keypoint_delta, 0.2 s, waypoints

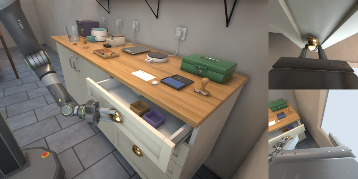R -207 17 90, 81 58 12, 19 -5 -98, 110. L -78 426 489, 99 0 -17, 0 -100 0, 33. Camera 465, 2 50 86, 100 -4 0

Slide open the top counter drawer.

R498500498500500499500500499 L460501464499533499499467499
